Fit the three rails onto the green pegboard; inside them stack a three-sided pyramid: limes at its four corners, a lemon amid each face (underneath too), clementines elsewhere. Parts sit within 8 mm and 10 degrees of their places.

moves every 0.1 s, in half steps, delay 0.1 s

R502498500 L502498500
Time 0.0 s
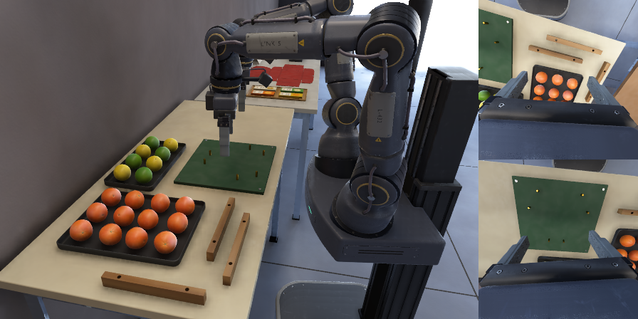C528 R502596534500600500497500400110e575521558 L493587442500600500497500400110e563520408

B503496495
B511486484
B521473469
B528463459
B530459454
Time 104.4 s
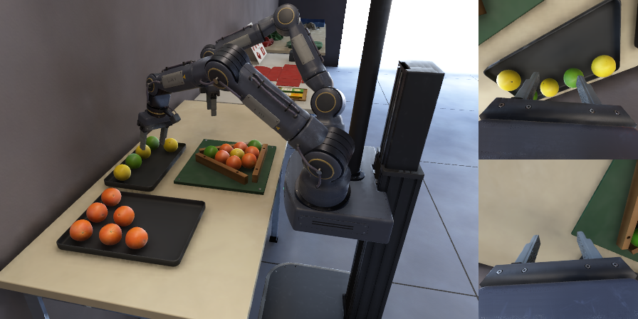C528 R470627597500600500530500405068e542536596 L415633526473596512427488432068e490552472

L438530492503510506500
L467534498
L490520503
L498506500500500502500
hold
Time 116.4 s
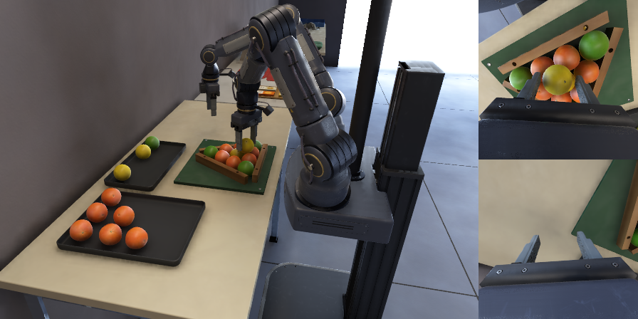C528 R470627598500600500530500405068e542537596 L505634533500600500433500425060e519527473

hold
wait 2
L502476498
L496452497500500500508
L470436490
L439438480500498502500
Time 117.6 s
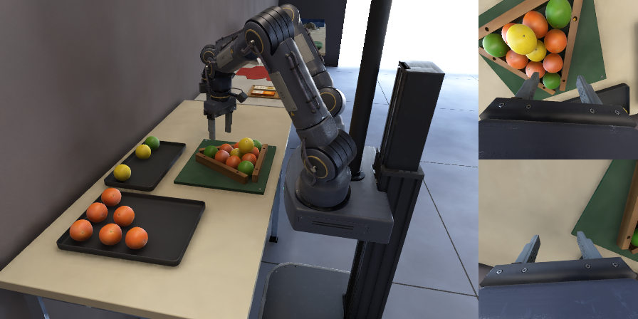C528 R470627598500600500530500405068e542537596 L476621525496600503438500422068e514529463

L370516463503488510500
L368518461503488510500
L370518461504488512500
L370516463506486511500
L372516465506488511500e443556499
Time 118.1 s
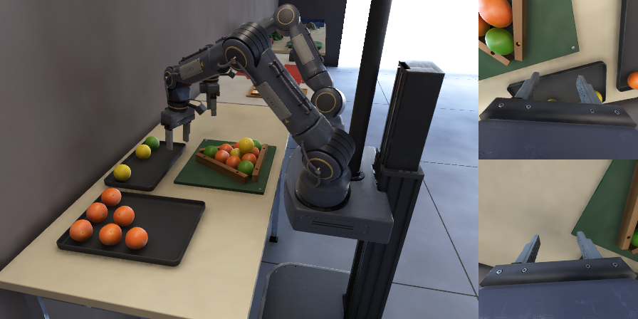C528 R470627597500600500530500405068e542537596 L441626516488599505447498415068e501539464

L372518465503488510500
L376522464503490510500
L389528470503494508500
L408536476501496506500
L442540490
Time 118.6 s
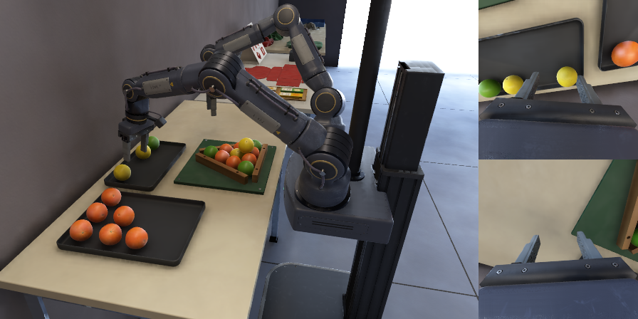C528 R470627597500600500530500405068e542537596 L409633507481598507455497411068e486558466

L471540498
L492524501
hold
hold
hold
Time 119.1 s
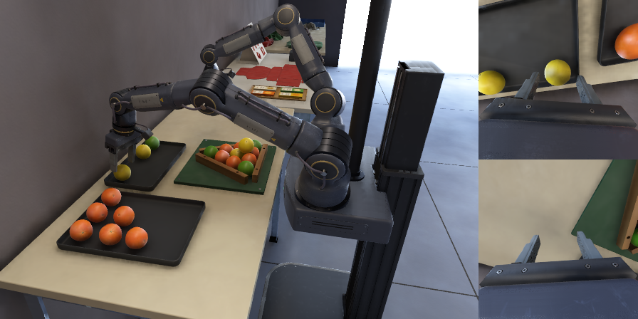C528 R470627597500600500530500405068e542536596 L403639506480598506455497411068e483563468

hold
L502498502
hold
hold
hold
L498516500
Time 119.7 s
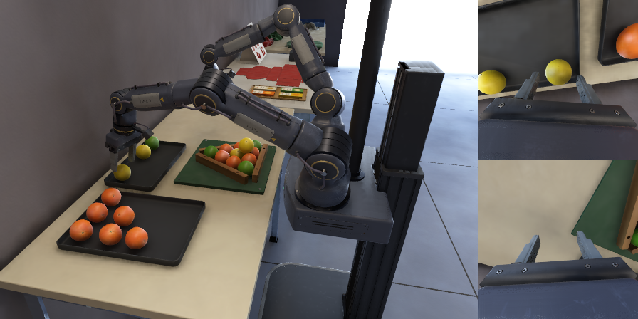C528 R470627597500600500530500405068e542537596 L403639506480598506455497411068e483563468

L492534501
L492540501
L494534501
L498518500
L502506498
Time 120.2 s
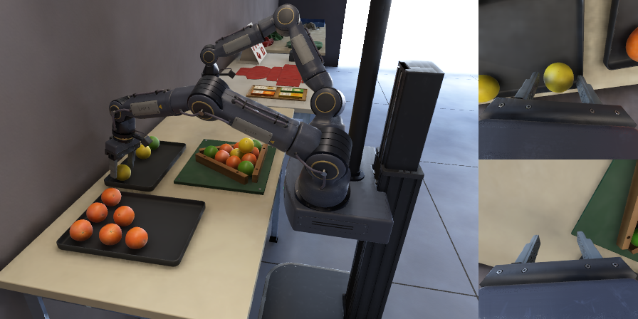C528 R470627597500600500530500405068e542537596 L401647507480598506455497411068e481569470

hold
L502498498500500498483
hold
hold
hold
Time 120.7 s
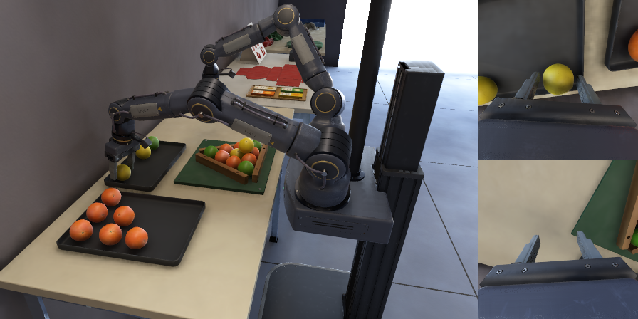C528 R470627597500600500530500405068e542537596 L401647507481598506455497411056e481570470

hold
hold
L502498500502500502496
hold
L504498497500500500500
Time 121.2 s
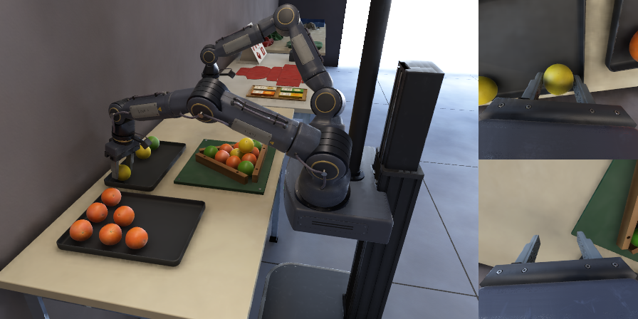C528 R470627597500600500530500405068e542537596 L401648507480598507455497411053e481569469

L504498497
hold
L502494500
L506476499
L514454502
L546446510500498500500
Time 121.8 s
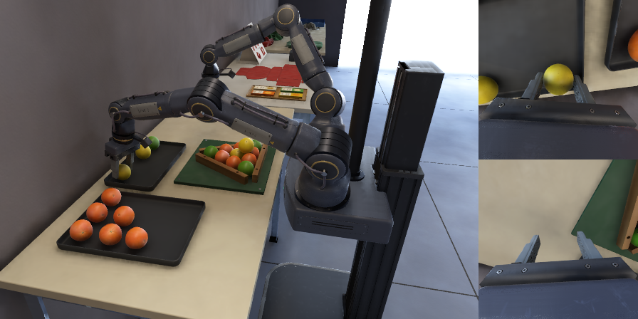C528 R470627597500600500530500405068e542537596 L402645507481598506455497411053e482567469

L579446518500496498500
L608456524499494494500
L623468528497490492500
L633474531497488490500
L633476531496486488500
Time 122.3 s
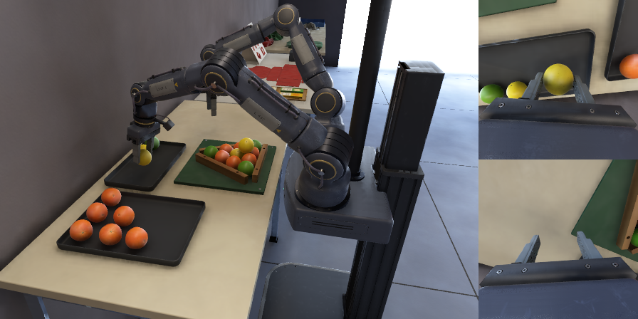C528 R470627597500600500530500405068e542537596 L429633514484599504462497408053e496544467

L633476531498486486500
L631476531498486488500e548456498
L631476531498486488500
L635476530498486488500
L633476531498486488500
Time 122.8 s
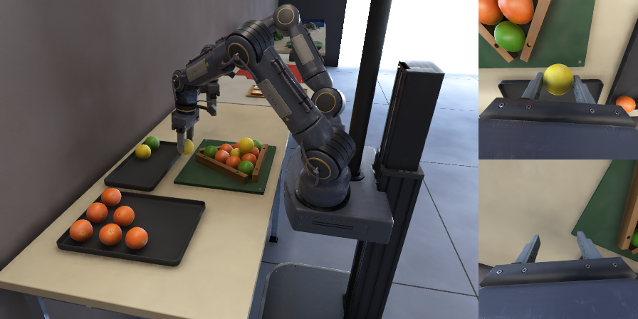C528 R470627597500600500530500405068e542537596 L461628521493600501472499404053e511531467

L629478531499488490500
L619492529499492492500
L602508523499496494500
L562526514
L527536506
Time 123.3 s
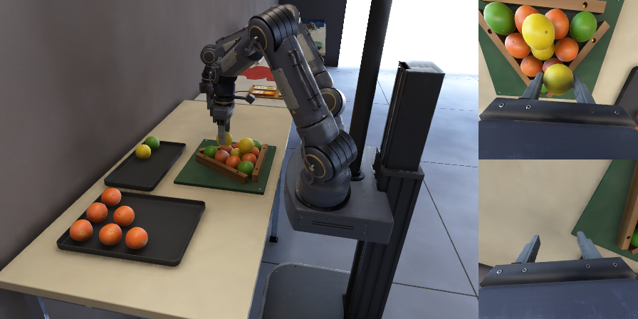C528 R470627598500600500530500405068e542537596 L491627528500600500480500402053e520526469

L508536501
L504530499502500500510
L502516498502500500507
hold
hold
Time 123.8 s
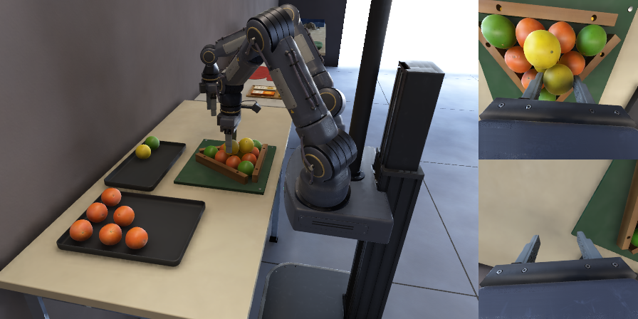C528 R470627598500600500530500405068e542537596 L492634529500600500480500402063e518528472

hold
hold
hold
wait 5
L500476498
L492456499500500502508
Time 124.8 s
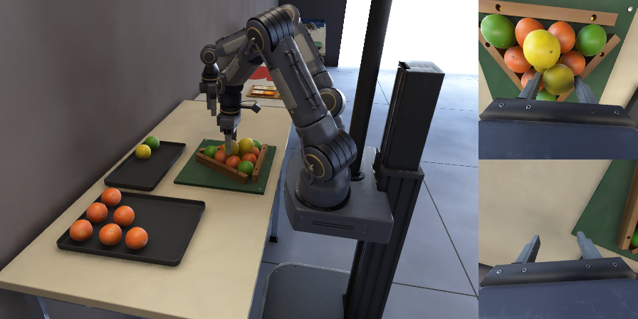C528 R470627598500600500530500405068e542537596 L492634529501600500480500402060e518527471

L456454506500502502500
L419466511501506504500
L385486515499516510500
L371502519500526516500
L365510520502532518500
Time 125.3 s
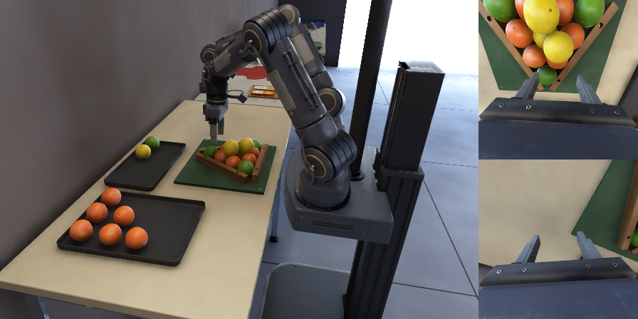C528 R470627598500600500530500405068e542537596 L469626533494600501469499405068e512532474

L365512520505532520500
L361512520507534521500
L362512522507534521500
L364512524509532521500
L368514524509530519500
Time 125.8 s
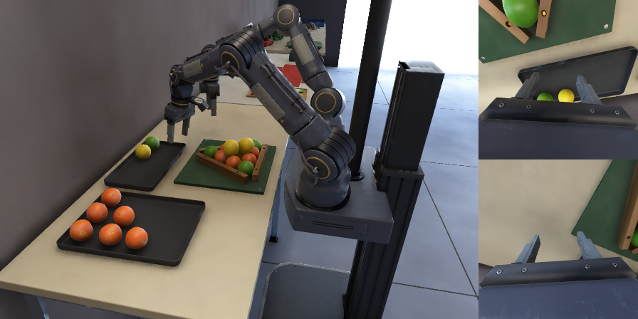C528 R470627598500600500530500405068e542537596 L433629539479597510443496418068e497547479

L386522521506522515500
L404534519503514510500
L437540514503508506500
L469536510
L490522503
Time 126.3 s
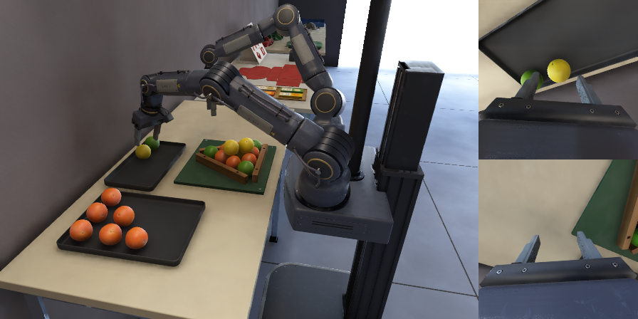C528 R470627598500600500530500405068e542537596 L412637543474595515434494425068e487566485

hold
hold
L502498500
hold
L500502500
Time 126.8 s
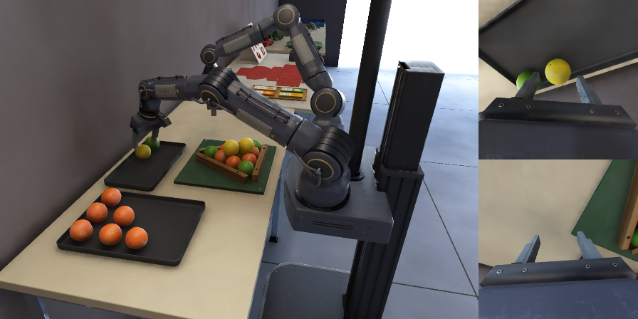C528 R470627598500600500530500405068e542537596 L412639543473595516434494425068e487566485

L496516503
L491534505
L489540508
L491536505502500500500
L496518503
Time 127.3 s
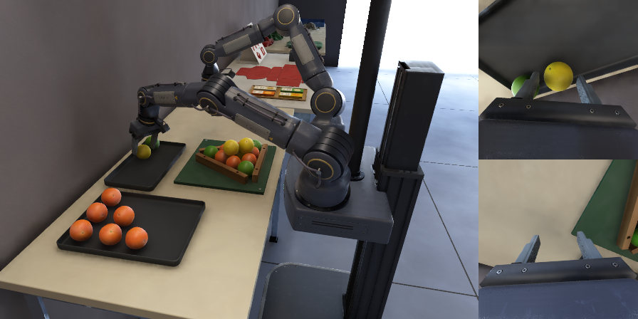C528 R470627598500600500530500405068e542537596 L409647545474595516434494425068e485573488

hold
L502498498
L502498498500500500483
hold
hold
hold
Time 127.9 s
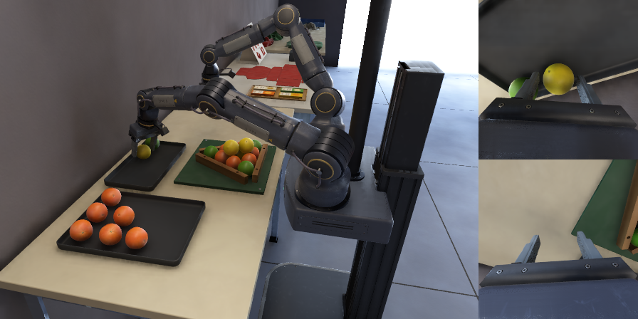C528 R470627598500600500530500405068e542537596 L409647545474595516434495425068e485574488

hold
hold
hold
L502498498500500500495
hold
hold
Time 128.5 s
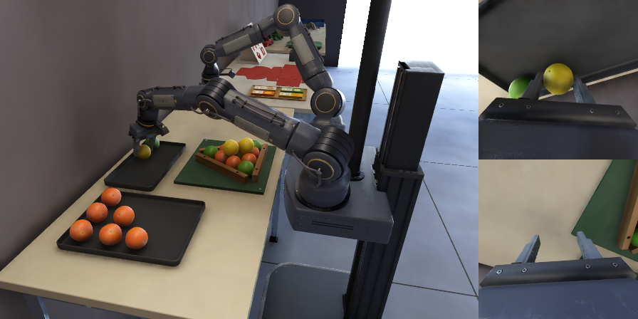C528 R470627598500600500530500405068e542537596 L409648545474595516434494425053e485575488

hold
hold
hold
L504496497
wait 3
L504478497
L512456496
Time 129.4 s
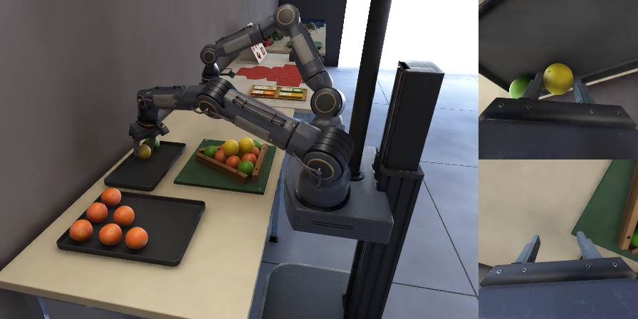C528 R470627598500600500530500405068e542537596 L409647545474595516434494425053e485573488

L540444497500502500500
L574448498498504498500
L602458496495512493500e530420466
L621466496492520489500
L626474495490526487500
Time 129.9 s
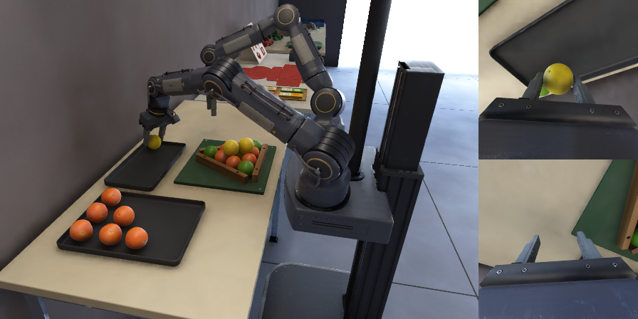C528 R470627598500600500530500405068e542536596 L426635545477596515429495429053e492553480

L628476495490528485500
L630476495488528485500
L632474494488528487500
L634474494486530488500
L632474494486530488500
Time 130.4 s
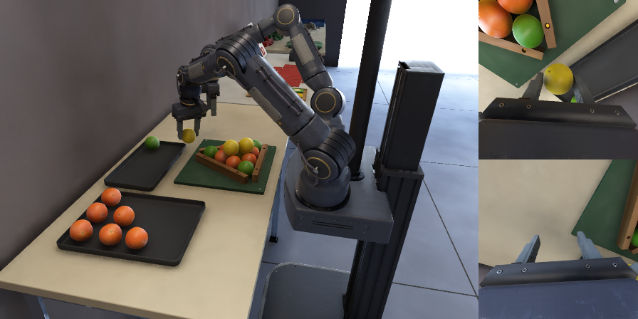C528 R470627598500600500530500405068e542537596 L460629544491599510414497449053e503539475

L626478495487526490500
L624482496487522490500
L610496495491516493500
L588512496496510497500
L552528497
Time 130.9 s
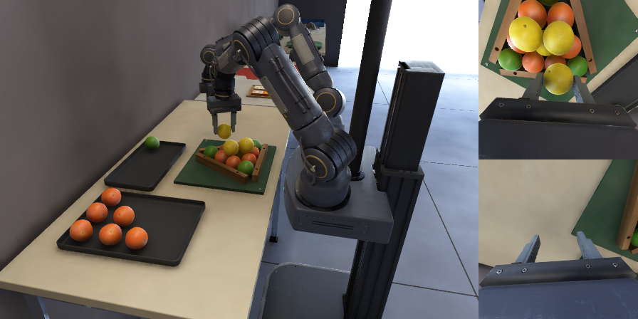C528 R470627598500600500530500405068e542537596 L490626543499600501406499467053e512532475

L522536499
L504534499
L502526498500500500510
L502514498500500500507
L502504498
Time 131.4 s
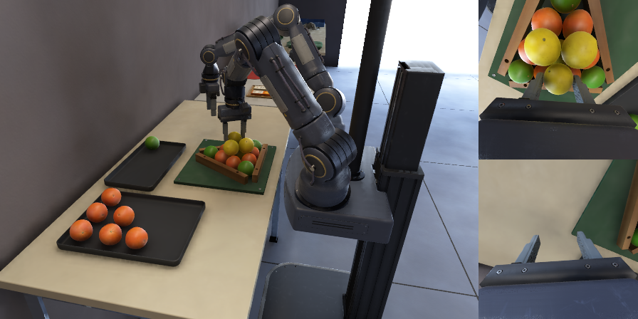C528 R470627598500600500530500405068e542537596 L495634543500600500405500468054e511534478

hold
hold
hold
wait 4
L500500498
hold
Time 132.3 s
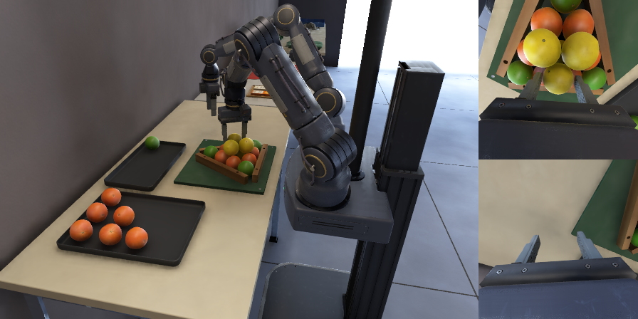C528 R470627598500600500530500405068e542537596 L495634543500600500405500468060e510534478

hold
hold
L502478498
L499456494500500500508
L487440478
L470438458
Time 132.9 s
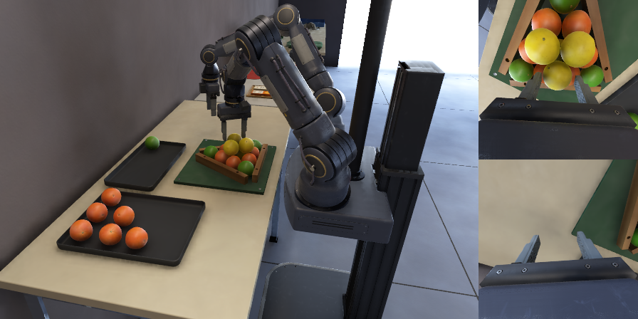C528 R470627598500600500530500405068e542537596 L494628543500600500405500468060e512532474

L448456430500504500500
L432476410500508500500
L426498399500512500500
L426508399500516500500
L426514401500520500500
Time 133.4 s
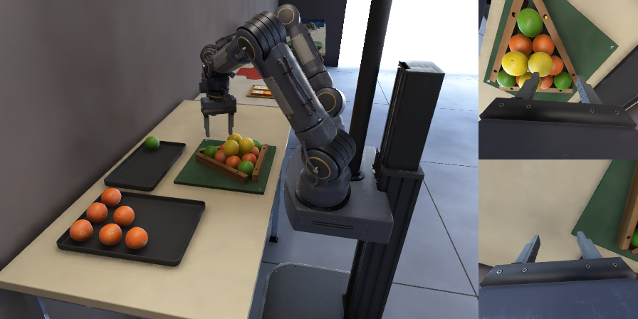C528 R470627597500600500530500405068e542537596 L476621519500600500403500477068e511530457

L426514401500520500500
L424514399500520500500e481518446
L426514401500520500500
L426516401500520500500
L426514401500520502500
